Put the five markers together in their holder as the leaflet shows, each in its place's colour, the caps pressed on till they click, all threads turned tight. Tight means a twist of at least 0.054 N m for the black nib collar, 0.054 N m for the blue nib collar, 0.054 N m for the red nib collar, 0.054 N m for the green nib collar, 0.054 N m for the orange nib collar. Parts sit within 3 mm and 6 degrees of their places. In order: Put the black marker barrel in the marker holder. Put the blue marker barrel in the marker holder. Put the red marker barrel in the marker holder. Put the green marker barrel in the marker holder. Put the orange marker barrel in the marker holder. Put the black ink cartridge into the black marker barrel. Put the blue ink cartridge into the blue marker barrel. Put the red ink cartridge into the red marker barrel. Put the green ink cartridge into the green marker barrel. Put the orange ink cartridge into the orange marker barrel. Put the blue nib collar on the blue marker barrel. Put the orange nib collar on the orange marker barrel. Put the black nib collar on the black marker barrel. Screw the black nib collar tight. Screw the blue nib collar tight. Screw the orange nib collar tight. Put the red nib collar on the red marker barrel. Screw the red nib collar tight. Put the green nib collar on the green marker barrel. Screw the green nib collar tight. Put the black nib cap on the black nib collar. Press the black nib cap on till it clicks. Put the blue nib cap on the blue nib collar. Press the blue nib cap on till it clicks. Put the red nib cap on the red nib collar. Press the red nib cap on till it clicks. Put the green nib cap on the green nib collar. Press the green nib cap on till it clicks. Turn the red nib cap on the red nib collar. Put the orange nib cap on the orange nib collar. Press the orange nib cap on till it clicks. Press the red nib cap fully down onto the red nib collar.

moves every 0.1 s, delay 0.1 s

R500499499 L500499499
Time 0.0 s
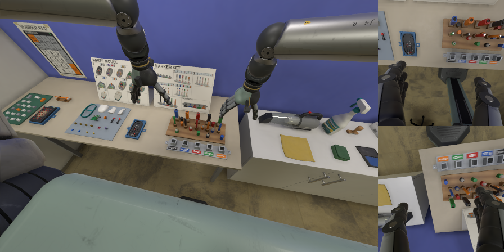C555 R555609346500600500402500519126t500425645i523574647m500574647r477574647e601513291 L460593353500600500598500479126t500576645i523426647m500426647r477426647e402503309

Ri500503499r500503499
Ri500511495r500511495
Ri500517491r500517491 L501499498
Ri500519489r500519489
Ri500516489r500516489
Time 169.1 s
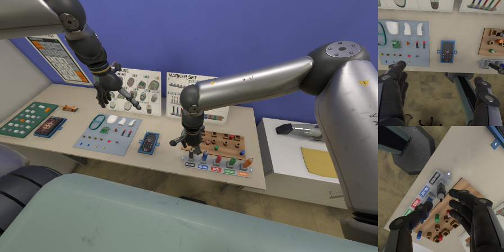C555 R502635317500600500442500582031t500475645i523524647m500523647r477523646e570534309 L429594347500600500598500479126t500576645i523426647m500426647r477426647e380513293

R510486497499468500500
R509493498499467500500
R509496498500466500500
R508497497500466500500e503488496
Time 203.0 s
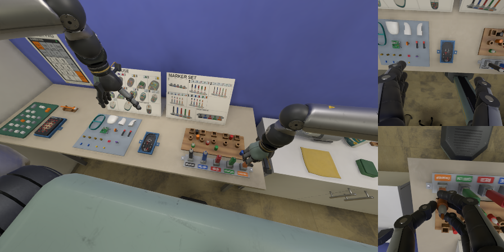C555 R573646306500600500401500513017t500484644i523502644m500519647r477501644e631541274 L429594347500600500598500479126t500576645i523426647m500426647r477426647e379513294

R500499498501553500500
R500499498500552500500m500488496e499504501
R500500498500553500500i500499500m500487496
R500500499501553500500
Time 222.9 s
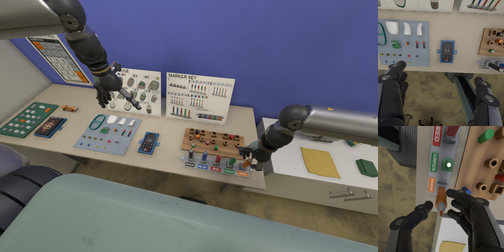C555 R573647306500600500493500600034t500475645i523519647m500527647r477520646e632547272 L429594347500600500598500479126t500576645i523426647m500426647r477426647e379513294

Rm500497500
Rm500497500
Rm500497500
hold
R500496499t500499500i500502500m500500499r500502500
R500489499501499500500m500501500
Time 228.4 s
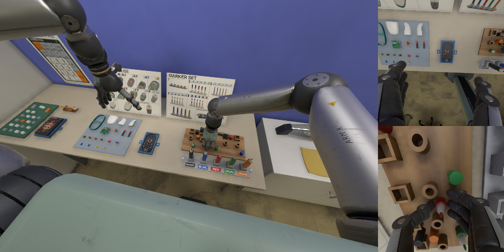C555 R528670342500600500475500403022t500480645i523519647m500519647r477519647e577550310 L429595347500600500598500479126t500576645i523426647m500426647r477426647e379513293

Rt500503498i500499499m500499499r500499499
Rt500506497i500499499m500497498r500499499
Rt500509497i500498499m500495498r500498499
Rt500508497m500494498r500498499
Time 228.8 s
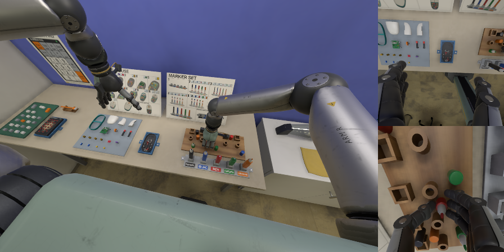C555 R528670342500600500475500403019t500482644i523515646m500519647r477515646e576550310 L429595347500600500598500479126t500576645i523426647m500426647r477426647e379513293

Ri500497499m500492498r500497499
Rm500490497r500497499
Rt500507498
R501498499
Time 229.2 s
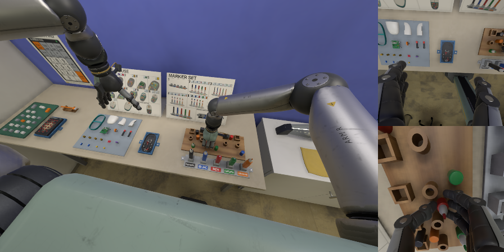C555 R528670342500600500475500403018t500484644i523512645m500520647r477512645e576550310 L429595347500600500598500479126t500576645i523426647m500426647r477426647e379513293

R501493499i500499500
R501485498m500489497
R503476494r500499500
R506470489500499500500
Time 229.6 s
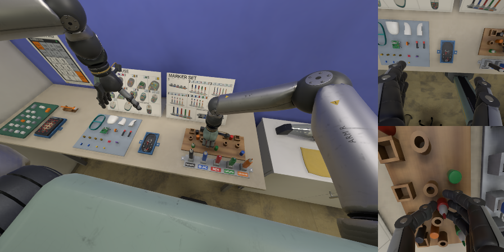C555 R528667342500600500475500403018t500485644i523512645m500520647r477511645e577548309 L429595347500600500598500479126t500576645i523426647m500426647r477426647e379513293

R511467480500498500500
R515467472500497500500
R513467468500497500500
R511468465499497500500e519474487
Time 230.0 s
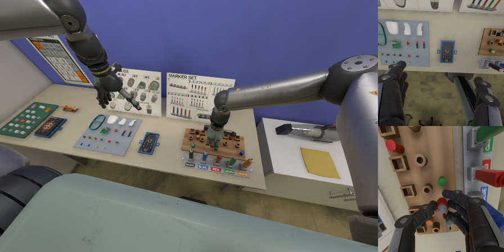C555 R532654334500600501478501402018t500485644i523511645m500520647r477510645e587538306 L429595347500600500598500479126t500576645i523426647m500426647r477426647e380513293

R509469463499497500500e518474486
R508472462500497500500
R507483467500497500500
R506494472
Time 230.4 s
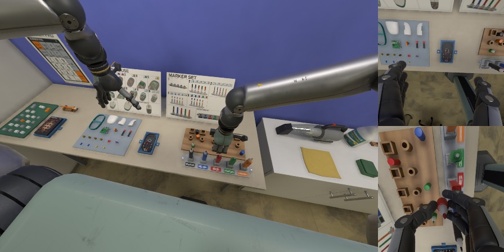C555 R536640320500600501482501402018t500485644i523511645m500520647r477510645e595526300 L429594347500600500598500479126t500576645i523426647m500426647r477426647e379513293

R504502483499499500500
R502506493
R500506498
R500502499
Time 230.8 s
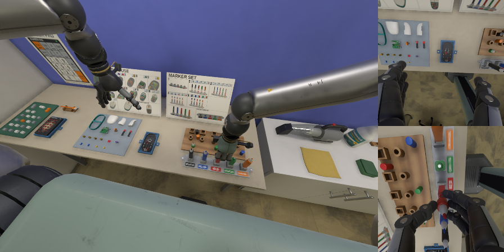C555 R538640312500600501484501401018t500485644i523511645m500520647r477510645e598526299 L429594347500600500598500479126t500576645i523426647m500426647r477426647e379513294

Ri500499500m500488496
hold
R501499499499500500500
R502501500495500502500
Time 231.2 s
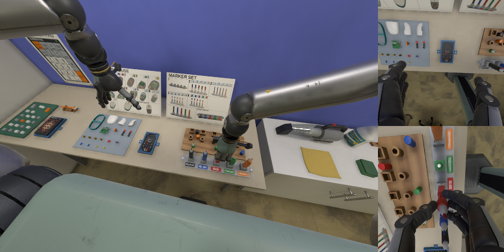C555 R538641312500600500484500401018t500485644i523511645m500520647r477510645e598527299 L429594347500600500598500479126t500576645i523426647m500426647r477426647e379513293

R502503501492500503500
R503504500494500502500
R502505499
R501505498
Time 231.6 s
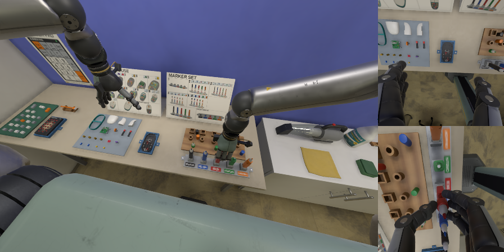C555 R538642312497600492484492402018t500485644i523510645m500520647r477510645e599528299 L429594347500600500598500479126t500576645i523426647m500426647r477426647e379513293

R500504498
R501504499
R501504499
R501504499
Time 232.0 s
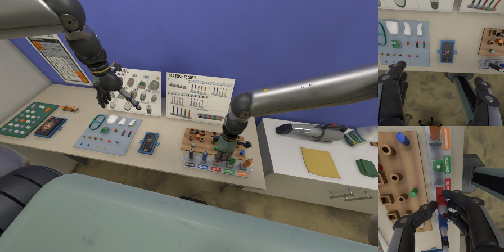C555 R538644312497600492485492402018t500485644i523510645m500520647r477510645e599530299 L429594347500600500598500479126t500576645i523426647m500426647r477426647e379513293

R501505499
R501505499
R500504499
hold
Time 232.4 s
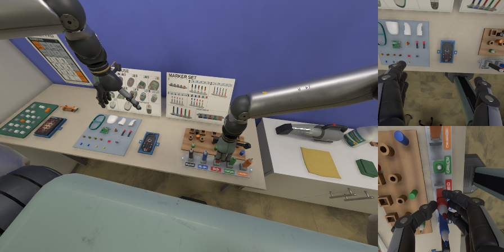C555 R538646313497600492485492402017t500485644i523510645m500520647r477510645e599532300 L429594347500600500598500479126t500576645i523426647m500426647r477426647e379513293

R501499498
hold
hold
hold
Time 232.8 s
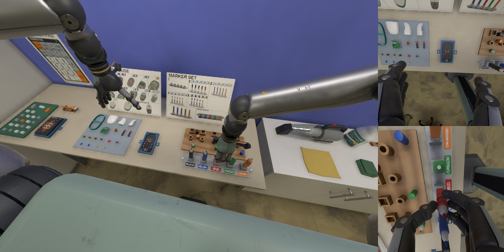C555 R538646312497600492485492402017t500485644i523510645m500520647r477510645e599532300 L429594347500600500598500479126t500576645i523426647m500426647r477426647e379513293

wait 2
R501500499500508500500t500507498i500499500m500487496r500499500
R501500499500515500500t500508498m500486496
R502500498500518500500m500486495
R502500498501518500500r500499499
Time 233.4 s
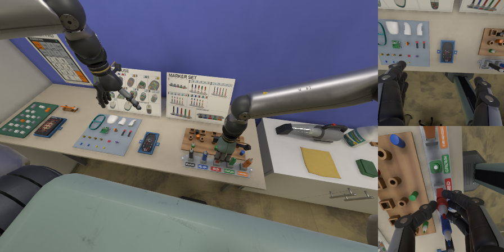C555 R538646312496600492471491405017t500485644i523510645m500520647r477510645e601533299 L429594347500600500598500479126t500576645i523426647m500426647r477426647e379513293

R501499498504517498500
R500499498506517496500
R500499497505528496500
R501500497502542498500t500509496i500499499m500485495r500499500e500505501
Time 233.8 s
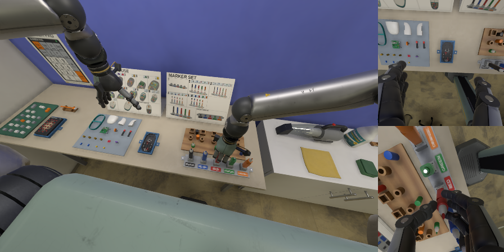C555 R538646312498600498449497414017t500484645i523510645m500519647r477509644e601534299 L429594347500600500598500479126t500576645i523426647m500426647r477426647e379513293

R501500498500548499500
R502500498500550499500
R501500498500549500500
R501500497501548500500e504507499
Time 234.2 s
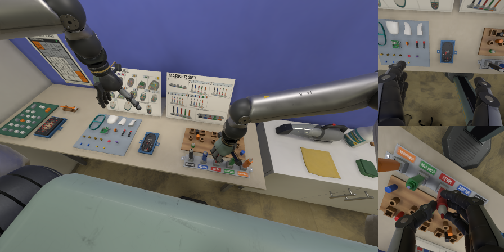C555 R538646312500600499404500473017t500484645i523508644m500519647r477508644e602538299 L429594347500600500598500479126t500576645i523426647m500426647r477426647e379513293

R501500497500549500500
R500499498500549499500
R500500498500550499500e501508501
R500500498500549500500
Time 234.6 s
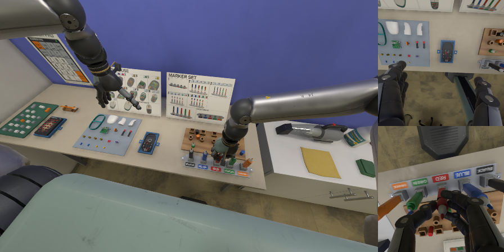C555 R538646311500600499407500536017t500484645i523508644m500519647r477508644e603541299 L429594347500600500598500479126t500576645i523426647m500426647r477426647e379513294

R500500498500549500500
R500500498500546500500t500507498m500489497e500507500
R500500498500529500500t500502499m500496499
R501500498500511500500t500499500m500501500
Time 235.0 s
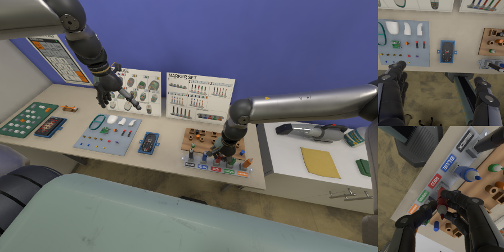C555 R538646311499600499452500588017t500484645i523508644m500519647r477508644e604544299 L429594347500600500598500479126t500576645i523426647m500426647r477426647e379513293

Ri500501500r500501500
R501500499t500499500i500502500r500502500
Rm500501500
Rt500497500i500504500m500503500r500504500
Rt500493499i500508501m500505499r500508501
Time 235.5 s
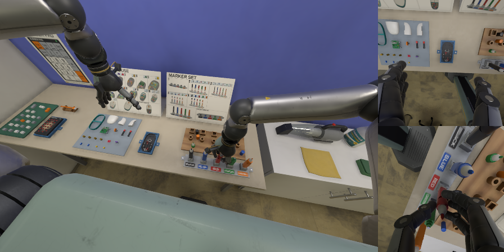C555 R538646311499600499461500592022t500482645i523510644m500522647r477510644e604544299 L429594347500600500598500479126t500576645i523426647m500426647r477426647e379513293

Rt500494500i500509502m500504500r500510502
Rt500496500i500508502m500501500r500508502
R500499499500497500500m500499500r500506501
R501499499500479500500i500503501m500497500r500503501
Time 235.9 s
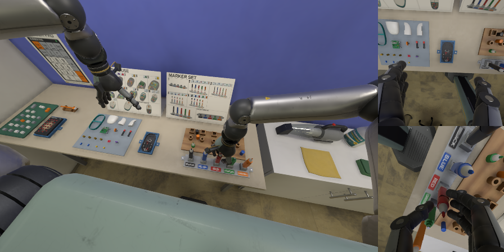C555 R538646311499600499460500591031t500477645i523520646m500525647r477520646e604544299 L429594347500600500598500479126t500576645i523426647m500426647r477426647e379513293

R502499499500458500500m500497500r500502501
R502499499500448500500e498490501
R501499500500448500500i500501500
R501500500500446500500
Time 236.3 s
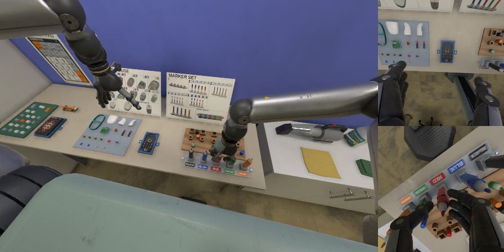C555 R538646311500600499415500553028t500477645i523521646m500523647r477522647e603542299 L429594347500600500598500479126t500576645i523426647m500426647r477426647e379513293

R501500500500447501500e498492500
R501499500500447501500
R501499500500447501500
R501499500500447500500e493490502
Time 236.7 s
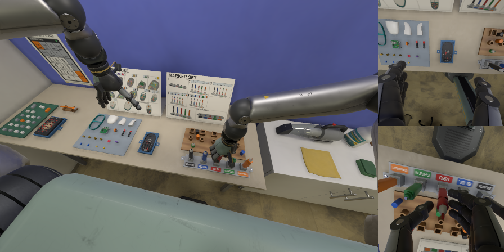C555 R538646311499600499403499477028t500476645i523522646m500522647r477522647e602538299 L429594347500600500598500479126t500576645i523426647m500426647r477426647e379513293

R500500500500447500500
R499499500500447500500
R500499499500448501500e493491501
R500499499500448501500
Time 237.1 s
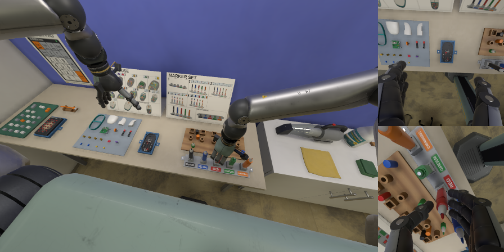C555 R538646312500600499447499415028t500476645i523522646m500522647r477522647e600535300 L429594347500600500598500479126t500576645i523426647m500426647r477426647e379513293

R500499499500446500500
R500500499500447500500e491490502
R500499499500447501500
R500499498500448501500
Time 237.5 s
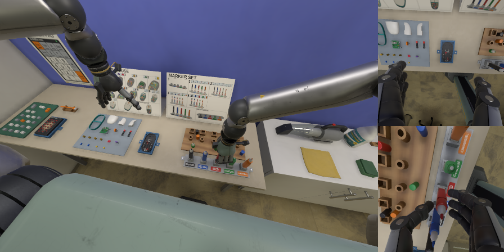C555 R538647312500600499524499403028t500476645i523522646m500522647r477522647e596530301 L429594347500600500598500479126t500576645i523426647m500426647r477426647e379513293

R500499498501447500500e492490501
R500499498501447500500
R500499499500447500500
R501500499499447500500e499499500
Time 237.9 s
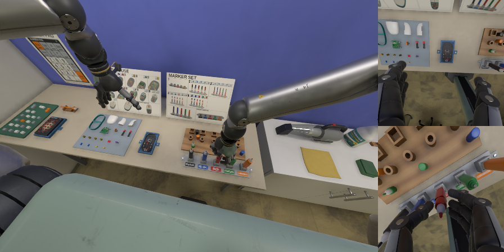C555 R537647312500600500591500458028t500476645i523522646m500522647r477522647e593525301 L429594347500600500598500479126t500576645i523426647m500426647r477426647e379513294

R501500499500448501500
R501499498500447501500
R501499498500447500500e500502501
R501499498500447500500
